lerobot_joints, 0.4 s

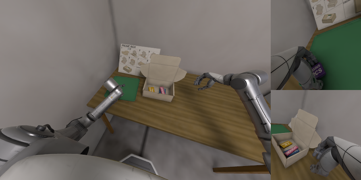R joints 32 46 -13 109 64 -72 15, 675 -261 1003, 4 31 -95, 88 44 17, 26, tips 15 29 134, 25 71 136, 6 72 136, -11 73 131. L joints 13 27 -19 109 -3 -95 63, 586 362 820, 0 1 -100, -76 -65 0, 59, tips 12 -13 134, 25 -89 135, 7 -89 135, -12 -89 131. Torso joints 743. Base. Head 17 47. Camera 131 23 1440, 65 20 -74, 29 -96 0
{"right_j1.pos": 31.5, "right_j2.pos": 45.6, "right_j3.pos": -12.9, "right_j4.pos": 109.3, "right_j5.pos": 63.9, "right_j6.pos": -71.8, "right_j7.pos": 14.8, "right_grip.pos": 25, "right_thumb_x.pos": 15.1, "right_thumb_y.pos": 29.4, "right_thumb_z.pos": 133.9, "right_index_x.pos": 24.9, "right_index_y.pos": 71.5, "right_index_z.pos": 135.5, "right_middle_x.pos": 6.3, "right_middle_y.pos": 71.6, "right_middle_z.pos": 135.6, "right_ring_x.pos": -11.3, "right_ring_y.pos": 72.6, "right_ring_z.pos": 131.4, "left_j1.pos": 13.4, "left_j2.pos": 27.3, "left_j3.pos": -19.0, "left_j4.pos": 109.2, "left_j5.pos": -3.2, "left_j6.pos": -95.3, "left_j7.pos": 63.1, "left_grip.pos": 57, "left_thumb_x.pos": 12.5, "left_thumb_y.pos": -13.2, "left_thumb_z.pos": 133.8, "left_index_x.pos": 24.6, "left_index_y.pos": -88.7, "left_index_z.pos": 135.2, "left_middle_x.pos": 6.8, "left_middle_y.pos": -88.9, "left_middle_z.pos": 135.4, "left_ring_x.pos": -11.7, "left_ring_y.pos": -89.4, "left_ring_z.pos": 131.3, "t1.pos": 742.5, "forward.pos": 0.0, "left.pos": 0.0, "turn_left.pos": 0.0, "pan.pos": 16.9, "tilt.pos": 47.3}

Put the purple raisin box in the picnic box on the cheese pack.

{"right_j1.pos": 31.5, "right_j2.pos": 45.6, "right_j3.pos": -12.9, "right_j4.pos": 109.2, "right_j5.pos": 63.9, "right_j6.pos": -71.8, "right_j7.pos": 14.8, "right_grip.pos": 25, "right_thumb_x.pos": 15.3, "right_thumb_y.pos": 30.1, "right_thumb_z.pos": 133.3, "right_index_x.pos": 24.9, "right_index_y.pos": 71.4, "right_index_z.pos": 135.5, "right_middle_x.pos": 6.8, "right_middle_y.pos": 72.3, "right_middle_z.pos": 135.0, "right_ring_x.pos": -11.3, "right_ring_y.pos": 72.5, "right_ring_z.pos": 131.4, "left_j1.pos": 13.3, "left_j2.pos": 27.2, "left_j3.pos": -19.0, "left_j4.pos": 109.3, "left_j5.pos": -3.3, "left_j6.pos": -95.3, "left_j7.pos": 63.1, "left_grip.pos": 48, "left_thumb_x.pos": 13.5, "left_thumb_y.pos": -18.2, "left_thumb_z.pos": 133.8, "left_index_x.pos": 24.6, "left_index_y.pos": -83.7, "left_index_z.pos": 135.2, "left_middle_x.pos": 6.8, "left_middle_y.pos": -83.9, "left_middle_z.pos": 135.4, "left_ring_x.pos": -11.7, "left_ring_y.pos": -84.4, "left_ring_z.pos": 131.3, "t1.pos": 742.5, "forward.pos": 0.0, "left.pos": 0.0, "turn_left.pos": 0.0, "pan.pos": 16.8, "tilt.pos": 47.3}
